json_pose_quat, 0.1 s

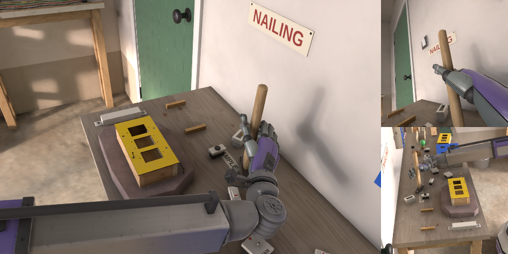R 874 85 102, 4 93 -38, 81 19 55, 0, tips 76 82 86, 23 90 110, 5 93 116, -14 87 111, -33 77 96. Base. Camera 481 -378 601, 37 70 -62, 90 -44 3
{"arm": {"position": [0.874, 0.085, 0.102], "rotation": [0.240, -0.386, -0.735, -0.504], "gripper": 0.000, "thumb": [0.076, 0.082, 0.086], "index": [0.023, 0.090, 0.110], "middle": [0.005, 0.093, 0.116], "ring": [-0.014, 0.087, 0.111], "little": [-0.033, 0.077, 0.096]}, "base": [0.000, 0.000, 0.000]}

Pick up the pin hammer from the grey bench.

{"arm": {"gripper": 0.013, "thumb": [0.093, 0.060, 0.086], "middle": [0.004, 0.093, 0.116], "little": [-0.033, 0.076, 0.096]}}
